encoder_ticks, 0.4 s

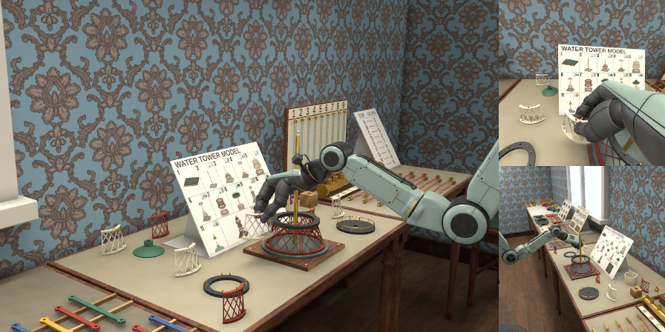R joints -8 17 99 0 -66 42, 735 130 901, 27 45 -85, 91 -42 7, 0, tips 19 46 148, 31 63 150, 8 62 149, -13 52 67. Torso joints 627. Base. Camera -58 1251 1348, 59 -78 -22, -80 -60 1
1961,2242,3172,2052,1302,2526,0,19,46,148,31,63,150,8,62,149,-13,52,67,627,0,0,2048

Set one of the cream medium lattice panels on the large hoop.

1899,2240,3213,1850,1219,2755,0,21,62,142,29,56,147,7,54,146,-13,52,67,627,0,0,2048
